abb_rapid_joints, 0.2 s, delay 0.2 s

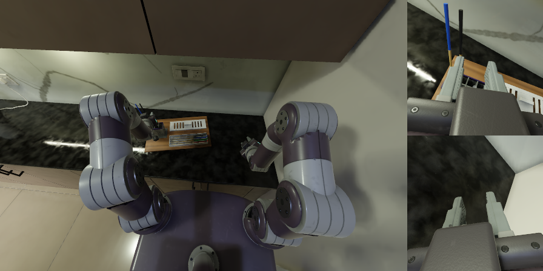R joints 0 5 50 126 0 -56 -55, 440 -191 324, 82 -1 -58, 47 -58 67, 34. L joints 21 10 48 102 -1 -46 5, 535 371 378, 85 32 -41, 38 -92 7, 34. Torso joints 778. Base. Head 5 54. Camera 15 7 947, 58 5 -81, 9 -100 0
T_ROB_R: MoveAbsJ [0.4,5.3,49.8,125.6,0.0,-55.7,-55.0], vmax, fine, tool0;
T_ROB_R: g_MoveTo 33.7;
T_ROB_L: MoveAbsJ [21.1,10.4,47.8,102.4,-0.6,-46.2,4.7], vmax, fine, tool0;
T_ROB_L: g_MoveTo 33.7;
Set_torso [777.8];
Set_base [0.0,0.0,0.0];
Set_head [5.0,54.1];

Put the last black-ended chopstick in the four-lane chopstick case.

T_ROB_R: MoveAbsJ [0.4,5.3,49.9,125.6,0.0,-55.8,-55.0], vmax, fine, tool0;
T_ROB_L: MoveAbsJ [23.9,13.7,49.1,98.7,0.0,-51.6,8.8], vmax, fine, tool0;
Set_base [-0.1,0.0,0.0];
